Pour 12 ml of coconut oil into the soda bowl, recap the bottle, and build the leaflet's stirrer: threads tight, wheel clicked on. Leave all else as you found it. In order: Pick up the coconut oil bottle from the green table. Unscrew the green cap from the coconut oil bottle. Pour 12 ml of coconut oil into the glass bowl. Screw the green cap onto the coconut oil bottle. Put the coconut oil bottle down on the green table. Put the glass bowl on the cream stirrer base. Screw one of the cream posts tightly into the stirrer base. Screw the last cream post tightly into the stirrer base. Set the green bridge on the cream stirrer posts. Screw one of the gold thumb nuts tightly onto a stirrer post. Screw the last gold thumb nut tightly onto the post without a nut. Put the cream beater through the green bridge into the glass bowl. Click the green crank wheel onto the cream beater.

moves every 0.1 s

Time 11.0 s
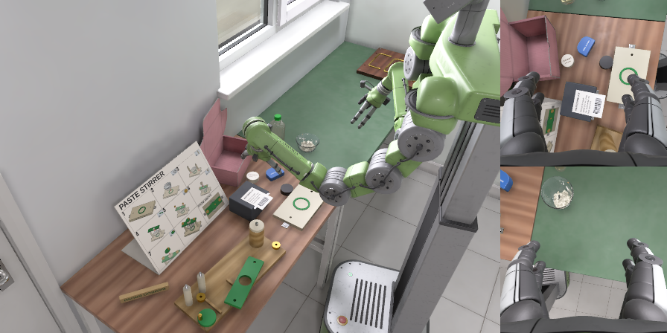C542 R620769634460590519537497593126t518426647i518574647m482574647r482426647e644742551 L513763551511587547590512457126t518574647i518426647m482426647r482574647e570741493

R501499499 L501499499
B499497498
B497489494
B493479488
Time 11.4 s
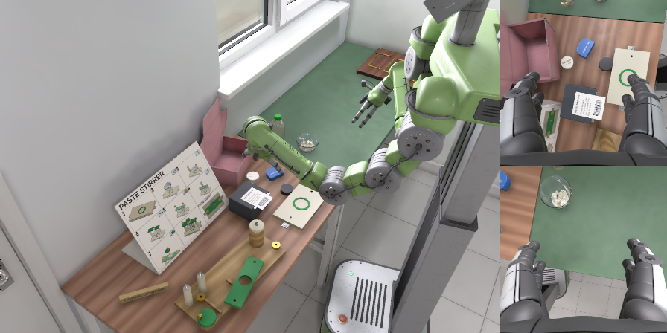C542 R621769635460590520538497592126t518426647i518574647m482574647r482426647e645742552 L514763552512587547589511456126t518574647i518426647m482426647r482574647e571741495

L503499503 B490468482
B487458476
R504502505 B484449472
B481443469
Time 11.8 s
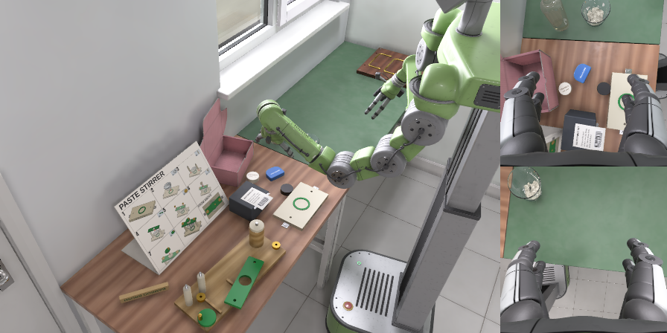C542 R643769653462590522545497589126t518426647i518574647m482574647r482426647e657742566 L530763579515587546586511450126t518574647i518426647m482426647r482574647e580741513

B480440466
B479438465
B479438465
B480439466
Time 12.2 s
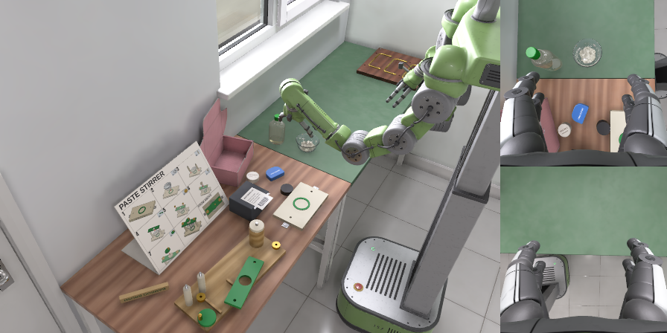C542 R673769675464590526553497585126t518426647i518574647m482574647r482426647e679742586 L553763612520587544580511442126t518574647i518426647m482426647r482574647e596741541

B482444468
B484449471
B486457475
B489465480
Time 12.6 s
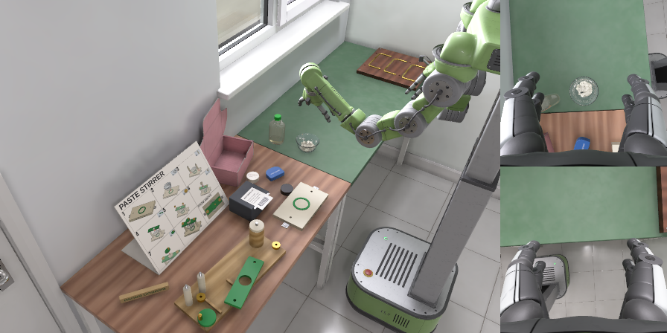C542 R699770690466590528560497580126t518426647i518574647m482574647r482426647e698742601 L574763637523588542575511435126t518574647i518426647m482426647r482574647e612741563

B492476486
B496487493
hold
hold
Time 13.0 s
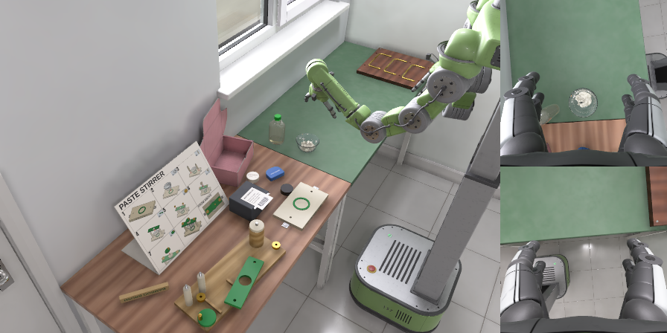C542 R705770693466590529561497579126t518426647i518574647m482574647r482426647e705742605 L580763642524588542574511434126t518574647i518426647m482426647r482574647e618741570

hold
hold
hold
hold
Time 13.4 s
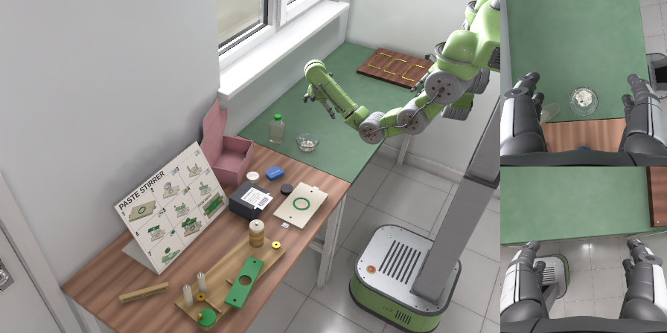C542 R704769692467590529561497579126t518426647i518574647m482574647r482426647e704742605 L579763641524587542574511434126t518574647i518426647m482426647r482574647e617741570

hold
hold
hold
hold
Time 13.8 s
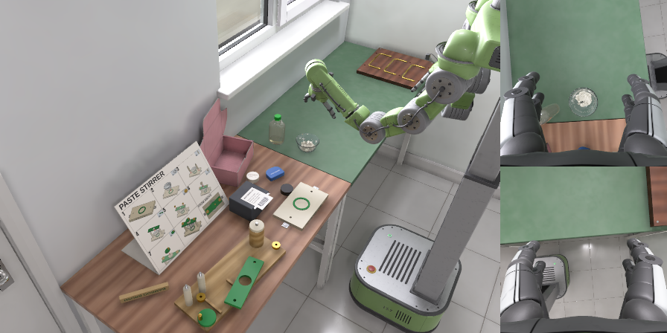C542 R705769692467590529561497579126t518426647i518574647m482574647r482426647e705742605 L579763641524587542574511434126t518574647i518426647m482426647r482574647e618741570

R501504499e500505500 L500504499e500505500
R501512499e500513500 L501511499e500512500
R501521499e500520500 L502520499e500520500
R501526500e500523499 L501526500e501524500
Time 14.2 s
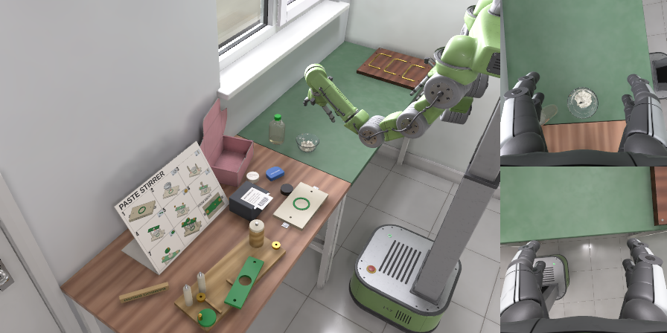C542 R705776692467590529561497579126t518426647i518574647m482574647r482426647e704746605 L579769641524587542574511434126t518574647i518426647m482426647r482574647e618745570

R500528499e500525499 L501528500e501525499
R500525499e500524499 L501525499e500524500
R501522499e500524500 L501523499e500523500
R501520499e500523501 L500520499e499522501
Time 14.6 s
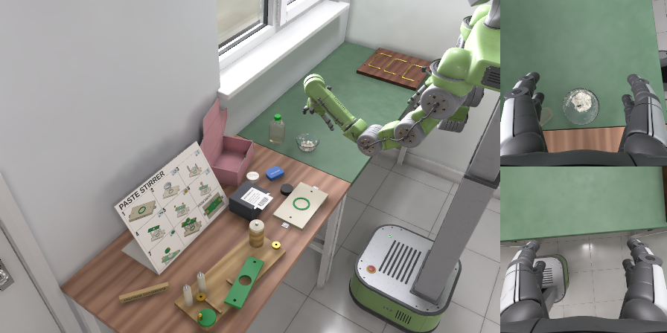C542 R705786692467590529561497579126t518426647i518574647m482574647r482426647e704756605 L579780641524587542574511434126t518574647i518426647m482426647r482574647e618755570

R501515499e501521502 L500515499e498520502
hold
hold
hold
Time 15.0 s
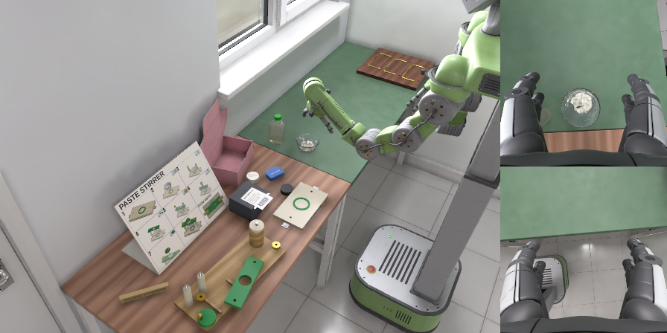C542 R705789692467590529561497579126t518426647i518574647m482574647r482426647e704761605 L579783641524587542574512434126t518574647i518426647m482426647r482574647e617760570

hold
L501500499
R499500500t500503500i500498500m500498500r500502500 Lt500497500i500503500m500503500r500497500
R495502502500500501500t500508500i500492500m500492500r500508500 L499499498501504503500t500492500i500509500m500509500r500491500
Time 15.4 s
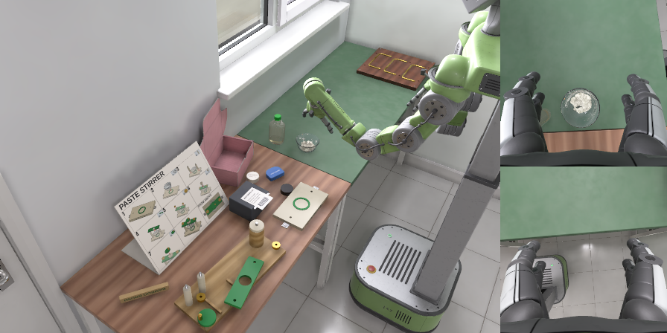C542 R704789692467590529561497579126t518428647i518572647m482572647r482428647e705761605 L579783641524587542574512434126t518572647i518428647m482428647r482572647e618760570

R489503505501499502500t500512500i500488500m500488500r500512500 L497498496502509506500t500488500i500512500m500512500r500488500
R477505509501498503500t500511500i500489500m500489500r500511500 L494496492503516511500t500489500i500511500m500511500r500489500
R466507514502497504500t500508500i500489500m500489500r500511500 L492494490504524515500t500492500i500511500m500511500r500489500
R456509517502496506500t500506500i500489500m500489500r500511500 L489493488504531519500t500494500i500511500m500511500r500489500
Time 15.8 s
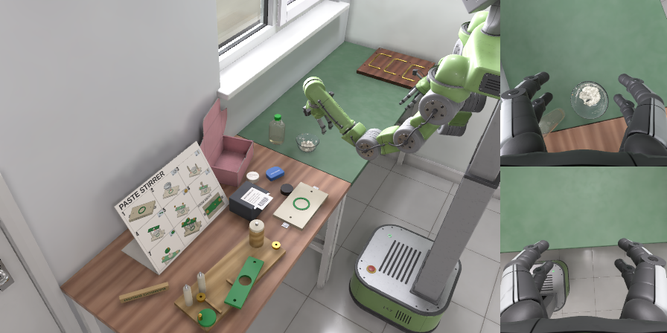C542 R693792697462588530559498581101t518441647i518558647m482558647r482442647e707763606 L576781638520589541550526418101t518559647i518442647m482442647r482558647e617760569

R450509518502496507500t500504500i500489500m500489500r500511500 L487492486504536522500t500495500i500511500m500511500r500489500
R447507517503496508500t500505500i500496500m500496500r500504500 L486492485504539523500t500495500i500511500m500511500r500489500
R446504515503496508500t500507500i500496500m500496500r500504500 L486492485503539523500t500493500i500511500m500511500r500489500
R445501512503496508500i500501500m500501500r500499500 L486492485502539523500t500492500i500511500m500511500r500489500
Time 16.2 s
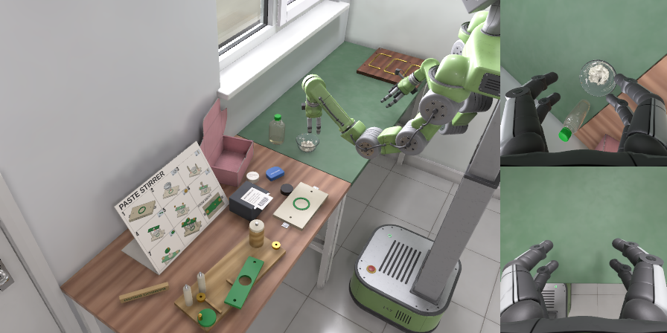C542 R671794704452583529554502584087t518448647i518551647m482551647r482449647e710765612 L570778632511592537491538408081t518552647i518455647m482455647r482545647e616757568

R444499509503496507500t500506500i500485499m500485499r500515499 L486492485501540522500t500491500i500512500m500512500r500488500
R444496504504496508500t500498500i500499500m500499500r500501500e500507514 L487492485500540522500t500491500i500512500m500512500r500488500
R443493499504496508500t500502500i500499500m500499500r500501500e499507512 L487492486500539522500t500491500i500510500m500510500r500490500
R444490493503497508500 L487492486499539522500t500492500i500505500m500505500r500495500
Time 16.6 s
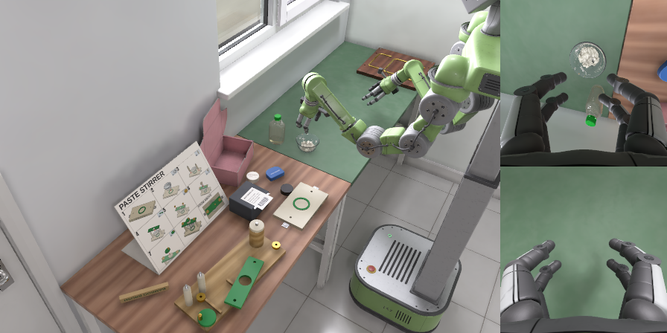C542 R647793706443576530549503587081t518450647i518547647m482547647r482453647e711768618 L563775627502594534433527430057t518541647i518468647m482468647r482532647e616755567

R446487488503496508500 L487492485498538521500t500490500i500503500m500503500r500497500
R448486482503496508500 L487493485497539521500t500497500i500507499m500507499r500493499
R449485478503496508500 L487492485496540522500t500485497i500524493m500524493r500476493
R451485473503496508500 L486492485495540521500t500496500i500501500m500501500r500499500
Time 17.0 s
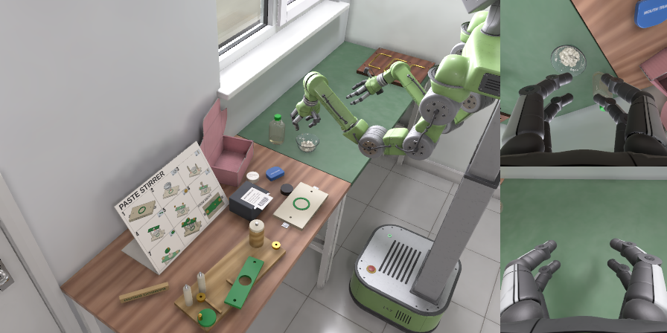C542 R625787699434569530544504590080t518452647i518548647m482548647r482452647e710768620 L557772621492594532403499477033t518530646i518481644m482481644r482519644e617753564

R453486469503496507500 L486492485493540521500t500490498i500507498m500507498r500493498
R455488466503496508500 L486492485492540520500t500502501i500487503m500487503r500513503
R455489464503496508500 L487492485490540519500
R456492463503496508500 L486492485489540518500
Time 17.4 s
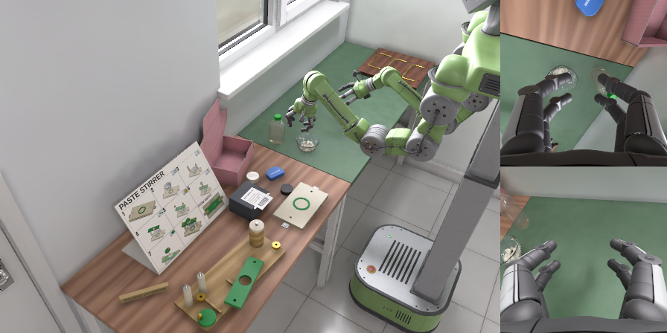C542 R608783687427562529540504592080t518452647i518548647m482548647r482452647e710769621 L552769616484594529407475528039t518528646i518474646m482474646r482526646e618750562

R456495462503496508500 L486492485487541517500
R457499461503497507500 L486492485486541515500t500501500m500499500r500501500
R457502461503497507500 L487492486486540515500
R457504462504496508500 L487492486486540514500
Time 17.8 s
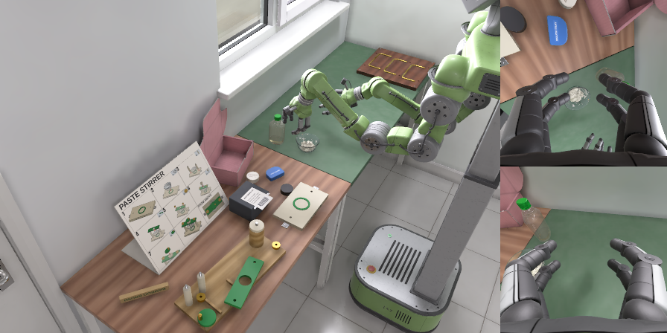C542 R589782672420553529536503593080t518452647i518548647m482548647r482452647e707770622 L545766610477595522445468577044t518530646i518470647m482470647r482530647e617746561

R457507463504496508500 L487492486485538513500
R457510464503496508500 L489493488487533511500
R457513465503497507500 L492495491490526509500
R457516466503497507500 L495497494494516506500
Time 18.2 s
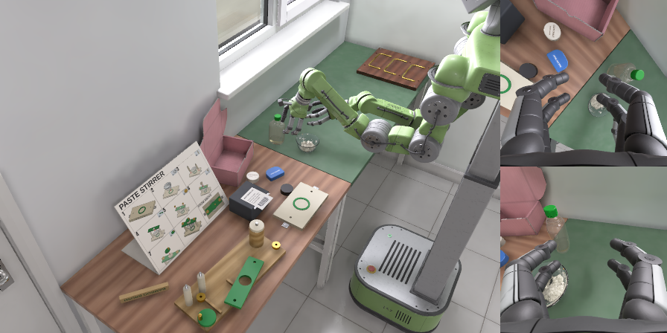C542 R571786657414543527531502595080t518452647i518548647m482548647r482452647e700771623 L540764605471594518492479597044t518530646i518470647m482470647r482530647e617743560

R458517468503497507500 L498497497496509503500
R463517473503497506500 L500498498
R471514479502497505500
R482509487502498503500 L501499500500500500500
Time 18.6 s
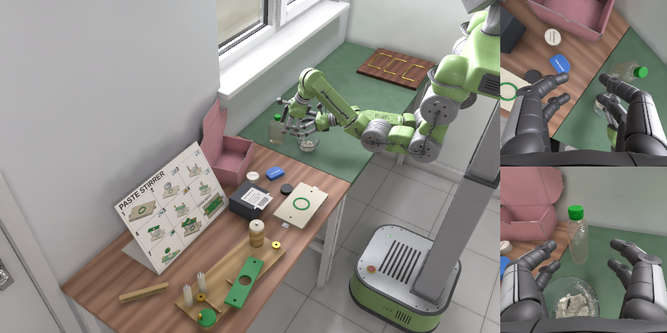C542 R554793645409534525527500596080t518452647i518548647m482548647r482452647e689771623 L539764604470594517500483598044t518530646i518470647m482470647r482530647e617742560

R490505493501499502500
R496502497
L502499500
R501500500
hold
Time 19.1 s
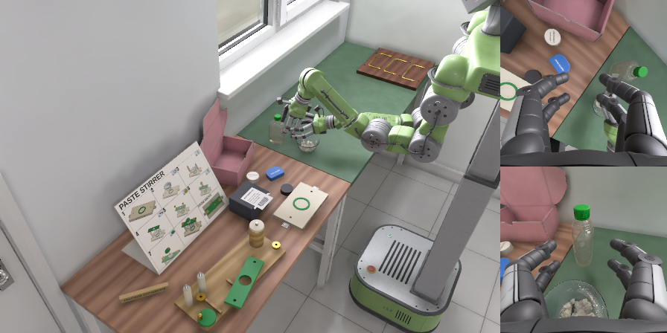C542 R552794643409533525526500596080t518452647i518548647m482548647r482452647e686771623 L539763604470594517500483598044t518530646i518470647m482470647r482530647e617742560

hold
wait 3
R502499500 L502498500
R503498500 L503498500
hold
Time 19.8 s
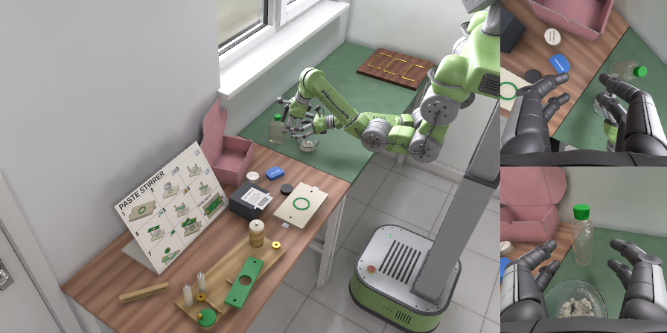C542 R552793644409533525526500596080t518452647i518548647m482548647r482452647e687771623 L540763604471594517500483598044t518530646i518470647m482470647r482530647e617742560

hold
hold
R496501501
R491503502
R483506504
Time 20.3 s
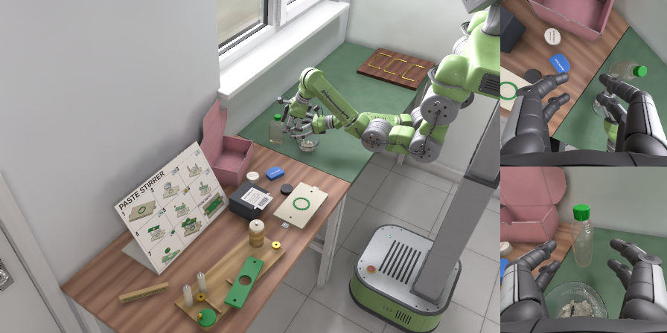C542 R550794644409533525526500596080t518452647i518548647m482548647r482452647e685770623 L540763604470594517500483598044t518530646i518470647m482470647r482530647e617742560

R476508506
R472508507
R473509507t500501500i500498500m500498500r500502500
R477508506t500503500i500496500m500496500r500504500
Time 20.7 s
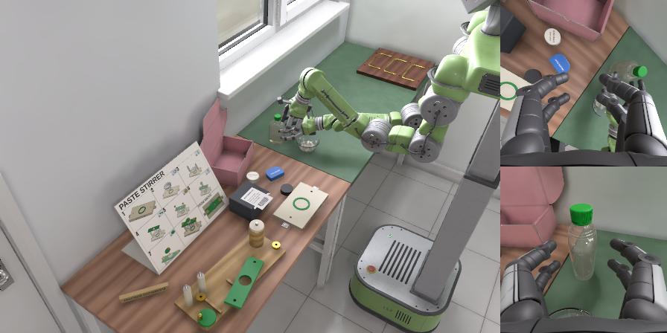C542 R539798647409533525526500596079t518452647i518548647m482548647r482452647e673767624 L540763604470594517500483598044t518530646i518470647m482470647r482530647e617742560

R482506504t500504500
R489503503i500496500m500496500r500504500
R495501502t500502500i500496500m500496500r500504500
R499500500t500503500
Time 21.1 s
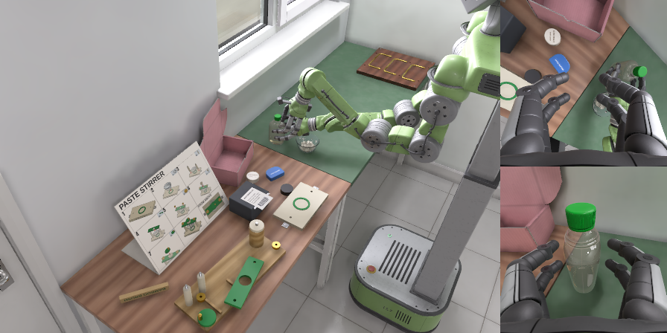C542 R534800648409533525526500596072t518456647i518544647m482544647r482456647e667764625 L540763604470594517500483598044t518530646i518470647m482470647r482530647e617742560

Ri500497500m500497500r500503500
Rt500511499i500484498m500484498r500516498
Rt500504500i500497500m500497500r500503500
Rt500507500i500494500m500494500r500506500
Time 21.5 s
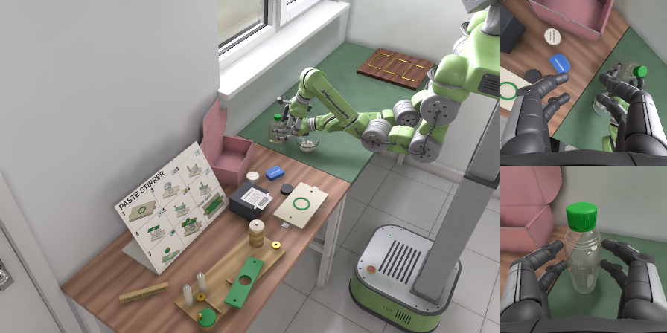C542 R533800648409533525526500596053t518464647i518533646m482533646r482467646e666764625 L540763604471594517500483598044t518530646i518470647m482470647r482530647e617742560

Rt500509500i500494500m500494500r500506500
Rt500512500i500488500m500488500r500512500
Rt500503499i500496499m500496499r500504499
Rt500510497i500483496m500483496r500517496
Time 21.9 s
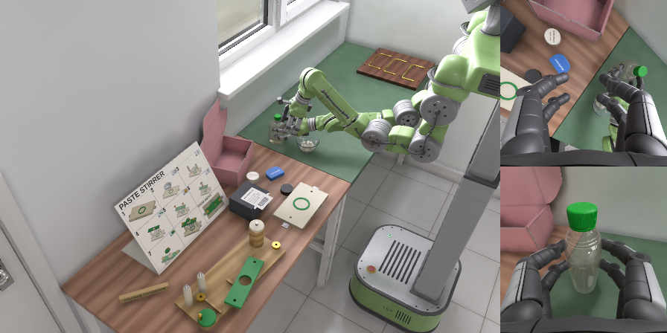C542 R533800648409533525526500596045t518470647i518531647m482531647r482469647e666764625 L540763604471594517500483598044t518530646i518470647m482470647r482530647e617742560

Rt500521492i500468488m500468488r500531488
Rt500529489i500460482m500460482r500541482
hold
Rt500527490i500462483m500462483r500539483
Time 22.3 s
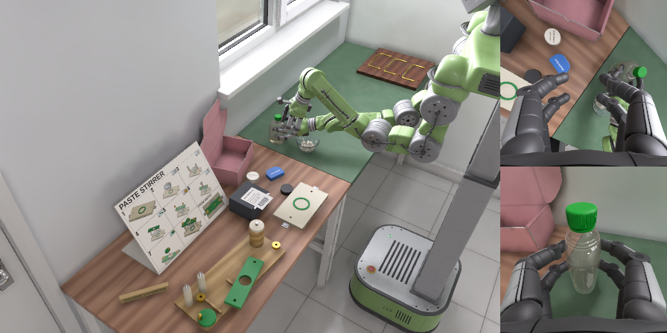C542 R533800648409533525526500596041t518471646i518528646m482528646r482471646e666764625 L540763604471594517500483598044t518530646i518470647m482470647r482530647e617742560

Rt500526490
hold
hold
R501497501
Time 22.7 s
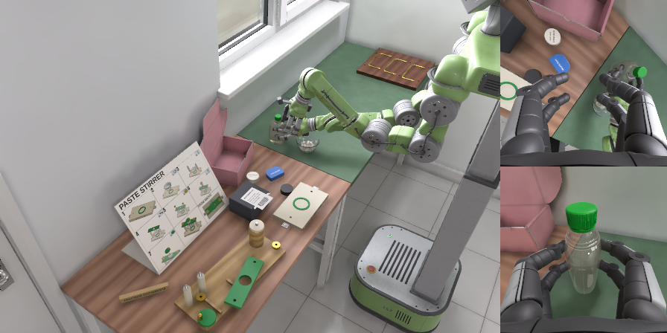C542 R533800648409533525526500596040t518472646i518528646m482528646r482471646e666764625 L540763604471594517500483598044t518530646i518470647m482470647r482530647e617742560

R502494501
R504489501 L504499504499502500500
R508486502500501501500 L508499509498505500500
R517487506500502501500 L515499518496509500500
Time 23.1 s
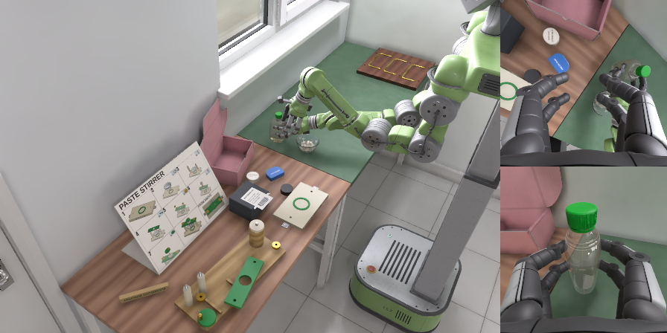C542 R535797649409533525527500596040t518472646i518528646m482528646r482471646e668764625 L541763605471594516503484599044t518530646i518470647m482470647r482530647e617742561

R528490510500503500500 L521499525495513499500
R539494514500503500500 L527498533494516499500
R547497517500504500500 L531498538494519500500
R552500517500505500500 L533499541495521501500
